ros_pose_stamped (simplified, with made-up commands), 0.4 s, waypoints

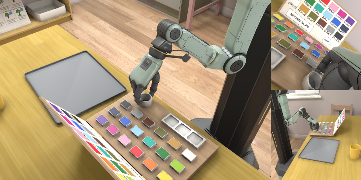R 495 -21 921, 0 0 -100, 98 21 0, 27, tips 20 24 148, 20 87 150, 8 54 76, -14 51 67. Base. Camera 865 564 1607, -36 -64 -68, -87 49 0
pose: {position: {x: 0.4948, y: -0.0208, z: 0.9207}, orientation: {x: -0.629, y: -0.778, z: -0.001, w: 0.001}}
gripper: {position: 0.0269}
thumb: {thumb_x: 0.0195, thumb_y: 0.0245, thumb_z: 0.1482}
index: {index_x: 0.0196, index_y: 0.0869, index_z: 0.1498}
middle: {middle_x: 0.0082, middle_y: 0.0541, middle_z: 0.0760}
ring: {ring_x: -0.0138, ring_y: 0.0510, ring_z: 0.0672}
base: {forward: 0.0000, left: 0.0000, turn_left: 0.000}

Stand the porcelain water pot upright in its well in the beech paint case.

pose: {position: {x: 0.4947, y: -0.0207, z: 0.9210}, orientation: {x: -0.629, y: -0.778, z: -0.001, w: 0.001}}
gripper: {position: 0.0286}
thumb: {thumb_x: 0.0195, thumb_y: 0.0234, thumb_z: 0.1482}
index: {index_x: 0.0196, index_y: 0.0879, index_z: 0.1498}
middle: {middle_x: 0.0083, middle_y: 0.0533, middle_z: 0.0765}
ring: {ring_x: -0.0137, ring_y: 0.0511, ring_z: 0.0672}
base: {forward: 0.0002, left: 0.0000, turn_left: -0.001}
